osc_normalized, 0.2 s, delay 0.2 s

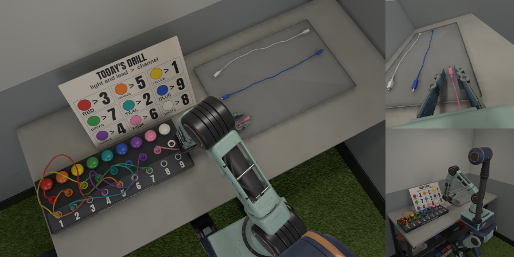R 415 -150 41, 8 -86 -51, -100 -9 0, 29. Base. Camera 88 214 1178, 31 -15 -94, -45 -89 -1

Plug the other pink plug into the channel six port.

[0.003, -0.009, -0.036, 0.000, 0.000, 0.000, 0.58, 0.000, 0.000, 0.000]
